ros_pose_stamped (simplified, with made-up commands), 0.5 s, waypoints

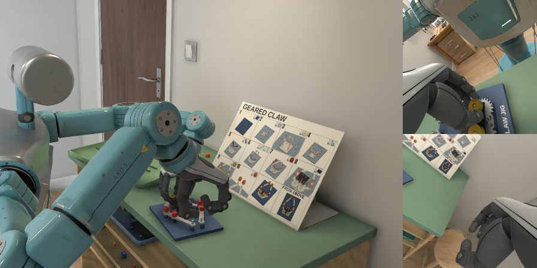R 490 -392 207, 0 0 -100, 99 15 0, 8, tips 18 30 107, 18 63 108, 6 43 74. L 530 4 57, 0 -1 -100, 81 58 -1, 16, tips 15 -29 124, 24 -61 126, 7 -60 125. Base. Camera 272 -1008 574, 30 90 -30, 95 -30 5
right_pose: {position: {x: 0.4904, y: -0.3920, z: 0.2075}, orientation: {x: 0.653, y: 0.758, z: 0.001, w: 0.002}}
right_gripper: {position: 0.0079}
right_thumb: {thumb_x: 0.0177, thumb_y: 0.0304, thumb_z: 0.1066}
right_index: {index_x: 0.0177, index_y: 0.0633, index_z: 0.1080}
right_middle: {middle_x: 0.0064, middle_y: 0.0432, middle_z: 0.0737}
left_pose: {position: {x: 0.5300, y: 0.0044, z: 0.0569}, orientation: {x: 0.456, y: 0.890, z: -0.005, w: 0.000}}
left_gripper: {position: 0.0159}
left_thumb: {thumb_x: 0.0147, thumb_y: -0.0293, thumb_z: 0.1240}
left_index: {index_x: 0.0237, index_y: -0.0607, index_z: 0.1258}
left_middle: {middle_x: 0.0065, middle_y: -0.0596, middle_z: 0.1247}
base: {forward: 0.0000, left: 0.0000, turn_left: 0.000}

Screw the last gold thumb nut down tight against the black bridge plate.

right_pose: {position: {x: 0.4902, y: -0.3919, z: 0.2078}, orientation: {x: 0.653, y: 0.758, z: 0.001, w: 0.002}}
right_thumb: {thumb_x: 0.0177, thumb_y: 0.0297, thumb_z: 0.1067}
right_index: {index_x: 0.0177, index_y: 0.0632, index_z: 0.1079}
right_middle: {middle_x: 0.0064, middle_y: 0.0433, middle_z: 0.0739}
left_pose: {position: {x: 0.5307, y: 0.0057, z: 0.0569}, orientation: {x: 0.453, y: 0.891, z: -0.002, w: 0.001}}
left_gripper: {position: 0.0227}
left_thumb: {thumb_x: 0.0145, thumb_y: -0.0261, thumb_z: 0.1242}
left_index: {index_x: 0.0243, index_y: -0.0646, index_z: 0.1260}
left_middle: {middle_x: 0.0066, middle_y: -0.0625, middle_z: 0.1249}
base: {forward: 0.0000, left: 0.0001, turn_left: 0.000}
